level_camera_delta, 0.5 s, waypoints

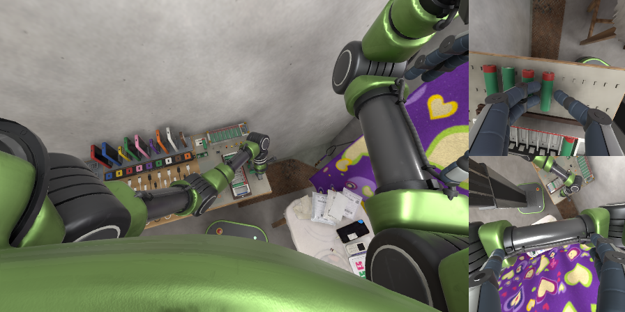R 243 192 139, 0 100 0, 17 0 99, 126, tips 0 -75 146, 12 74 147, -12 74 147. L 109 937 338, -3 99 12, 28 12 -95, 20, tips 0 19 145, 12 -18 147, -12 -18 146. Base. Head 10 66. Camera 1814, 0 91 41, 100 0 0

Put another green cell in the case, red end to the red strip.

R500500500500500500500 L500506500500500500501t500500500i500499500m500499501 B500500500 E500500
